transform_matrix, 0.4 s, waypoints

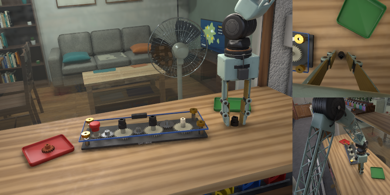R 589 286 29, 0 0 -100, -19 -98 0, 48. Base. Camera -226 816 495, 91 -22 -36, -26 -96 -7
matrix: 0.982 -0.191 0.000 0.589 -0.191 -0.982 -0.001 0.286 0.000 0.001 -1.000 0.029; gripper: 0.048
base: 0.000 0.000 0.000

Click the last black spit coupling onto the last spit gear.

matrix: 0.982 -0.191 0.002 0.589 -0.191 -0.982 -0.001 0.286 0.002 0.000 -1.000 0.028; gripper: 0.008
